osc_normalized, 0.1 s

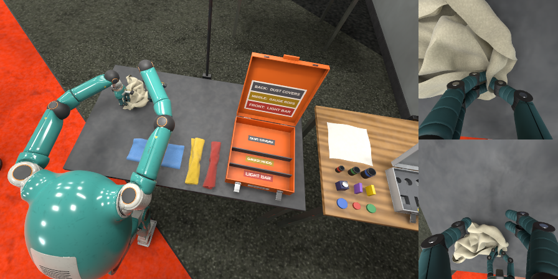R 691 -128 133, 13 0 -99, -99 1 -13, 60, tips 0 -39 146, 12 38 147, -12 38 147. L 674 79 20, 5 0 -100, -100 -1 -5, 0, tips 0 7 146, 12 -5 147, -12 -4 146. Base. Camera -51 -524 1124, 46 4 -89, 18 -98 5

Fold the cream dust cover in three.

[-0.009, -0.012, 0.003, 0.028, -0.004, 0.000, 0.08, 0.000, 0.017, 0.000, 0.000, -0.020, 0.001, 0.000, -0.020, 0.000, -0.005, 0.003, 0.041, -0.003, -0.007, 0.000, 1.00, 0.000, 0.000, 0.000, 0.000, 0.000, 0.000, 0.000, 0.000, 0.000, 0.000, 0.000, 0.000]
